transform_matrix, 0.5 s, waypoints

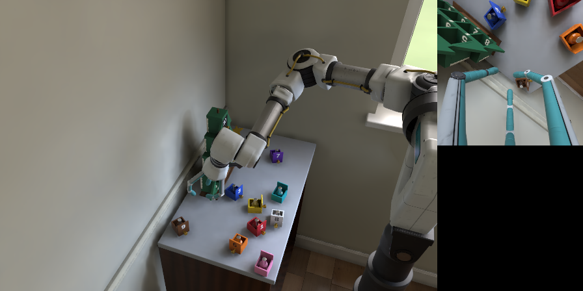R 608 -79 928, 32 -13 -94, -11 98 -18, 48, tips 0 -38 199, 13 7 200, -33 19 200. Base. Camera 210 759 1912, 29 -71 -64, -93 -37 -1
matrix: -0.940 -0.111 0.322 0.608 -0.161 0.978 -0.132 -0.079 -0.300 -0.176 -0.937 0.928; gripper: 0.048; thumb: 0.000 -0.038 0.199; index: 0.013 0.007 0.200; middle: -0.033 0.019 0.200
base: 0.000 0.000 0.000

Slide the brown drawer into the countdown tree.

matrix: -0.945 0.101 0.312 0.639 0.034 0.977 -0.211 0.020 -0.326 -0.189 -0.926 0.843; gripper: 0.047; thumb: 0.000 -0.037 0.199
